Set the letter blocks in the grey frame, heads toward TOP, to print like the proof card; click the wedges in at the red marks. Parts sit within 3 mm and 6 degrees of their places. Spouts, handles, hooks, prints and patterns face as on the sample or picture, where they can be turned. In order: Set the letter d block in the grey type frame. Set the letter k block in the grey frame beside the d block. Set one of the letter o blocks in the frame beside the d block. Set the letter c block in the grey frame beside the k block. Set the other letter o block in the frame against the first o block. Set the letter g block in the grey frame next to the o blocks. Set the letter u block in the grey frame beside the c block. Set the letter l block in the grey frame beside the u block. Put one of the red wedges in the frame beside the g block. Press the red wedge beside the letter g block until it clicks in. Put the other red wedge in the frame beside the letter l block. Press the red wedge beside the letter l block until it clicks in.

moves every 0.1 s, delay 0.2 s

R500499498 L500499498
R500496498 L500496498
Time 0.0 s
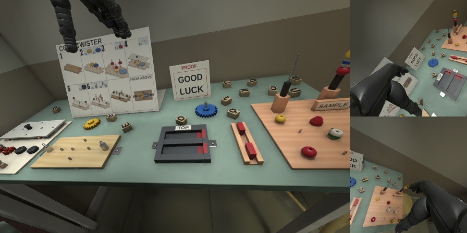C537 R573491299500600500550500586096t515488623i521606624m504606625r487607622l472604602e584493221 L466502320500600500450500413096t515512623i521394624m504394625r487393622l472396602e395497270 E532522

R500491496501500500500e498494499 L499491497e499492496
R499485495e498488497 L499485496501500500500e497484493
R498479495e497482497 L499480495e496477492
R499476496e494478498 L499477496501500500500e497472492
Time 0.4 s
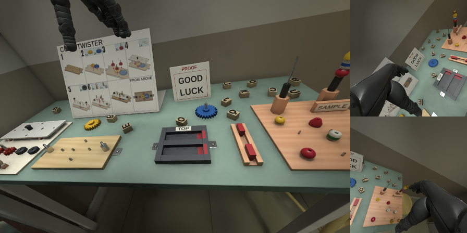C537 R573491299500600500551500586096t515488623i521606624m504606625r487607622l472604602e584493222 L467501321500600500450501414096t515512623i521394624m504394625r487393622l472396602e396497270 E532522

R500473498e491476497 L500474498e499470492
R501473499500500499500e489475498 L501472499e501469493
R501474499e490476498 L501473499e501470493
R501478499e493478497 L501477499e499473494
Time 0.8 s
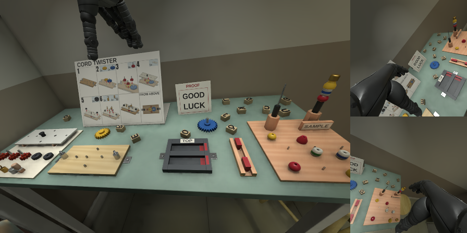C533 R578493306501600501551499586096t515488623i521606624m504606625r487607622l472604602e584496228 L472504328501600501449501414096t515512623i521394624m504394625r487393622l472396602e401498276 E532522

R500479499e494479497 L501479498e499475495
R500478499e493478497 L501478499e499474495
R501478499e493478497 L501477499e499474495
R501478499e494478497 L501477498e500474495
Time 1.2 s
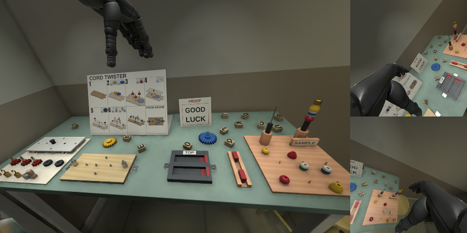C530 R582496312501600500552499586096t515488623i521606624m504606625r487607622l472604602e585499233 L476507335500600501448501414096t515512623i521394624m504394625r487393622l472396602e405499281 E532522

R501478499e494479498 L501478498e499475496
R501478499e494479498 L501478499e499475496
R502479499e494478498 L501478500e500475496
R502480499e494479498 L501479499e500476497
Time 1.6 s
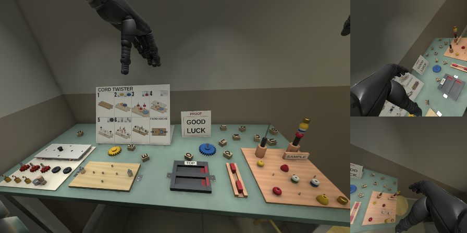C528 R586498318501600501552499585096t515488623i521606624m504606625r487607622l472604602e585501238 L480510341501600501448501414096t515512623i521394624m504394625r487393622l472396602e408499285 E532522

R502480499e494480499 L501480499e500477497
R501479500e493480500 L502479500500500500500e501477497
R501480500500500501500e493480500 L502479500e501477498
R501480500e494479500 L502479499e501477499
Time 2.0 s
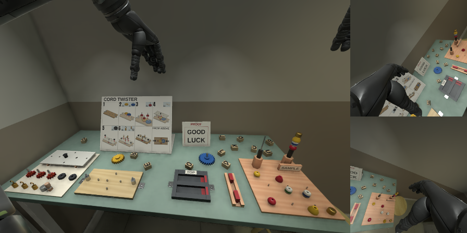C526 R590500323501600500552499585096t515488623i521606624m504606625r487607622l472604602e585503242 L483511346500600501448501415096t515512623i521394624m504394625r487393622l472396602e411499289 E532522

R502480500e495480500 L501479499500500500500e500477499
R502481499e497480499 L501481500e500478499
R502486500e502482498 L501485500e498480500
R502491500e503488499 L502491500e498487501
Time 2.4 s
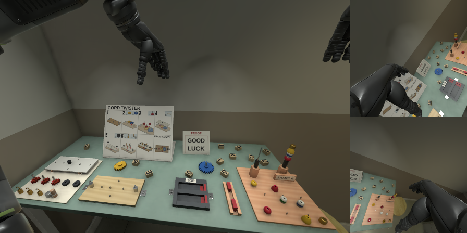C524 R592502327500600500552500585096t515488623i521606624m504606625r487607622l472604602e585504246 L486513350500600500448501415096t515512623i521394624m504394625r487393622l472396602e414500292 E532522

Re501495500 L502496499500500500500
R501500499 L501499499
R500499498500500500500
R500497498 L501497498500500500500
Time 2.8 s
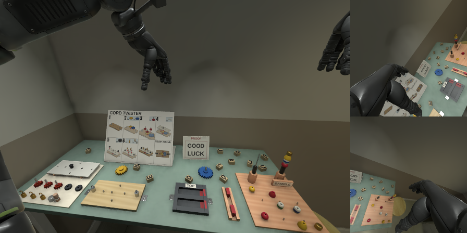C524 R593505329500600500552500585096t515488623i521606624m504606625r487607622l472604602e587505246 L487516352500600500448500415096t515512623i521394624m504394625r487393622l472396602e414501293 E532522

hold
hold
Ri499500500m500495500r500499500
R501499498i497500500m500471496r500482501l500495503
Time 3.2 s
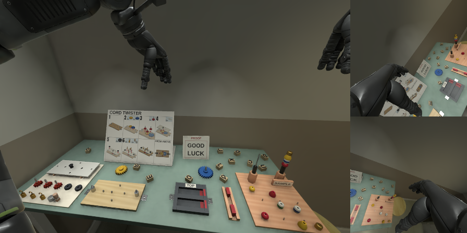C524 R593505329500600500552500585096t515488623i521606624m504606625r487607622l472604602e587505247 L487515352500600500448500415096t515512623i521394624m504394625r487393622l472396602e415501293 E532522

Ri495500500m501446477r501452490l503467506
Ri495500500m502447460r502438461l507440489
Rm502469455r502456449l507443460
Rm501490471r501482461l502470455
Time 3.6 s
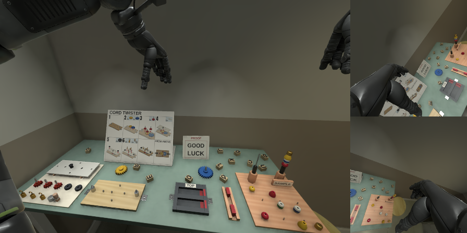C524 R593505328500600500552500585077t515488623i516605624m505554604r488558610l476569608e587505246 L487515352500600500448500415096t515512623i521394624m504394625r487393622l472396602e414501293 E532522

Rr501498480l500495471
Rl501501489
Rr500500495l501500495
Rr500500498l501500498
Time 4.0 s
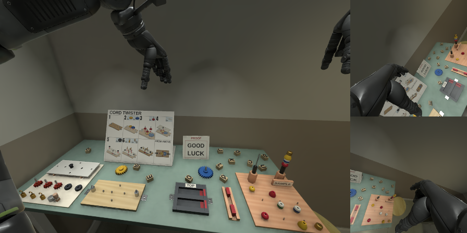C524 R593505328500600500552500585072t515488623i515605624m506544575r490540568l478539563e587505246 L487515352500600500448500415096t515512623i521394624m504394625r487393622l472396602e415501293 E532522

Rl500500499 B502502503
B507511512
B515523525
B523535537
